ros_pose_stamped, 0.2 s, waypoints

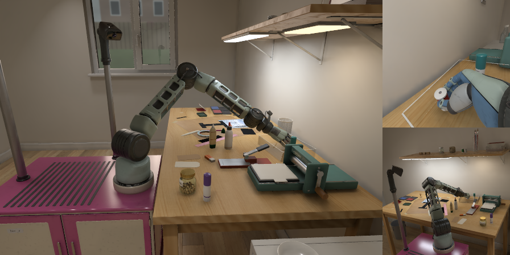R 1043 36 37, 69 30 -65, 41 -91 1, 11, tips 12 28 104, 18 52 105, 3 51 105, -11 46 101, -23 48 92. Camera 488 -1070 469, 5 95 -30, 100 -5 0
pose: {position: {x: 1.0430, y: 0.0363, z: 0.0371}, orientation: {x: -0.889, y: -0.193, z: -0.407, w: 0.082}}
gripper: {position: 0.0111}
thumb: {thumb_x: 0.0123, thumb_y: 0.0278, thumb_z: 0.1042}
index: {index_x: 0.0177, index_y: 0.0520, index_z: 0.1051}
middle: {middle_x: 0.0027, middle_y: 0.0510, middle_z: 0.1050}
ring: {ring_x: -0.0107, ring_y: 0.0461, ring_z: 0.1011}
little: {little_x: -0.0235, little_y: 0.0477, little_z: 0.0917}

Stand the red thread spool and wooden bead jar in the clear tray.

pose: {position: {x: 1.0429, y: 0.0367, z: 0.0338}, orientation: {x: -0.889, y: -0.194, z: -0.407, w: 0.082}}
gripper: {position: 0.0000}
thumb: {thumb_x: 0.0143, thumb_y: 0.0418, thumb_z: 0.0992}
index: {index_x: 0.0173, index_y: 0.0439, index_z: 0.1024}
middle: {middle_x: 0.0031, middle_y: 0.0469, middle_z: 0.1036}
ring: {ring_x: -0.0107, ring_y: 0.0459, ring_z: 0.1010}
little: {little_x: -0.0234, little_y: 0.0477, little_z: 0.0917}
